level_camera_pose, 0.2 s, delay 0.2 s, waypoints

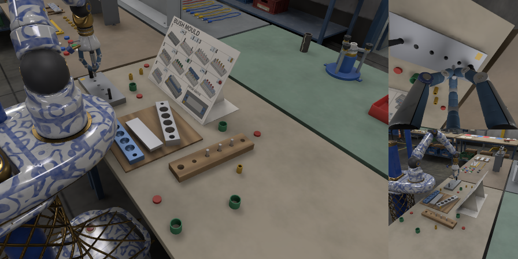R -403 609 1106, 0 100 0, -48 0 88, 4, tips 0 -8 146, 9 5 146, -10 5 146. Base. Camera 707, 2 64 76, 100 -3 0
R399652527500600500452500588004t500500500i500500500m500500500 B500500500

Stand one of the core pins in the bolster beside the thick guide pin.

R396656530500600501452499588004t500514491i479491487m520490487
